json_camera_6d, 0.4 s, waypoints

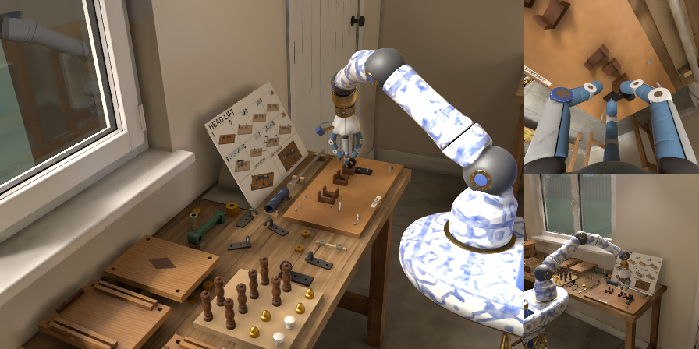R 273 -60 1757, 12 85 51, 14 -52 84, 30, tips 0 -23 147, 20 12 147, -20 12 147. Base. Camera 893, -5 -88 -47
{"arm": {"position": [0.273, -0.060, 1.757], "rotation": [-0.983, 0.027, 0.182, 0.142, -0.520, 0.842], "gripper": 0.030, "thumb": [0.000, -0.023, 0.147], "index": [0.020, 0.012, 0.147], "middle": [-0.020, 0.012, 0.147]}, "base": [0.000, 0.000, 0.000]}

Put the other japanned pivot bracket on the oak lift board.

{"arm": {"position": [0.222, -0.007, 1.661], "rotation": [-0.872, 0.300, -0.387, -0.482, -0.384, 0.787], "gripper": 0.034, "thumb": [0.000, -0.025, 0.147], "index": [0.022, 0.013, 0.147], "middle": [-0.022, 0.012, 0.147]}, "base": [0.000, 0.000, 0.000]}
